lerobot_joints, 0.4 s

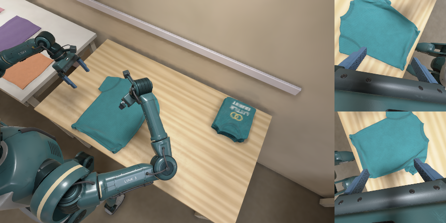R joints 73 44 -54 101 -85 91 -26, 481 -140 1083, 8 46 -89, 98 -18 0, 110. L joints 77 48 -61 102 -76 87 -22, 459 142 1082, 0 -50 -87, -96 -23 14, 110. Torso joints 423. Base. Camera 149 -495 1844, 42 20 -89, 49 -87 3
{"right_j1.pos": 72.6, "right_j2.pos": 44.1, "right_j3.pos": -53.6, "right_j4.pos": 100.6, "right_j5.pos": -85.5, "right_j6.pos": 91.0, "right_j7.pos": -26.1, "right_grip.pos": 100, "left_j1.pos": 77.3, "left_j2.pos": 48.5, "left_j3.pos": -61.3, "left_j4.pos": 101.6, "left_j5.pos": -75.8, "left_j6.pos": 86.6, "left_j7.pos": -21.8, "left_grip.pos": 100, "t1.pos": 423.4, "forward.pos": 0.0, "left.pos": 0.0, "turn_left.pos": 0.0}

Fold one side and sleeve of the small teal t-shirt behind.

{"right_j1.pos": 72.6, "right_j2.pos": 44.3, "right_j3.pos": -53.5, "right_j4.pos": 100.9, "right_j5.pos": -85.5, "right_j6.pos": 90.9, "right_j7.pos": -26.0, "right_grip.pos": 100, "left_j1.pos": 77.3, "left_j2.pos": 48.6, "left_j3.pos": -61.3, "left_j4.pos": 101.9, "left_j5.pos": -75.9, "left_j6.pos": 86.6, "left_j7.pos": -21.5, "left_grip.pos": 100, "t1.pos": 423.4, "forward.pos": -20.9, "left.pos": -2.8, "turn_left.pos": -0.1}
